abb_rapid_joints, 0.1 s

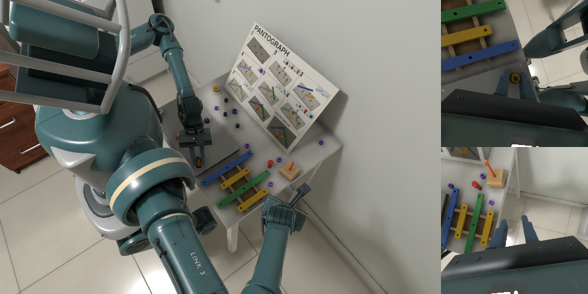R joints 25 107 -56 133 -109 28 16, 345 -366 117, 46 20 -86, 42 -91 1, 31. L joints 78 21 -112 121 -105 46 -19, 228 -46 47, -24 -43 -87, -87 50 -1, 21. Torso joints 371. Base. Camera 59 -480 928, 26 43 -87, 82 -57 -4
T_ROB_R: MoveAbsJ [24.7,107.4,-55.8,132.5,-108.8,27.8,15.9], vmax, fine, tool0;
T_ROB_R: g_MoveTo 30.7;
T_ROB_L: MoveAbsJ [78.2,21.1,-112.2,121.3,-104.8,45.7,-18.9], vmax, fine, tool0;
T_ROB_L: g_MoveTo 21.0;
Set_torso [371.3];
Set_base [0.0,0.0,0.0];

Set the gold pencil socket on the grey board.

T_ROB_L: MoveAbsJ [77.7,20.9,-112.4,121.2,-105.5,45.6,-18.6], vmax, fine, tool0;
T_ROB_L: g_MoveTo 16.1;
Set_base [-0.2,0.1,0.0];
